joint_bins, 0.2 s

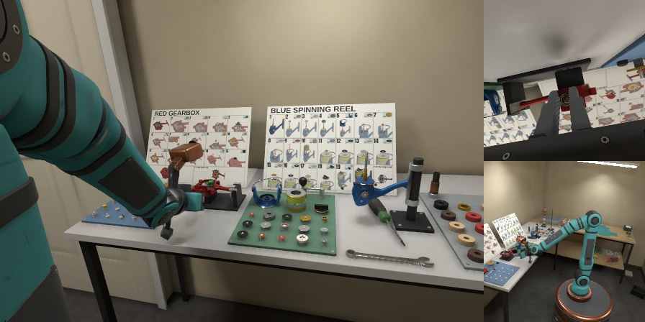R joints -22 -4 135 -129 24 140, 679 178 45, 91 3 -41, -3 100 0, 14. Base. Camera -18 -216 430, 89 31 -33, 31 -95 -7

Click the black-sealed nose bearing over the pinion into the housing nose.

128 129 127 128 128 128 24 128 128 128
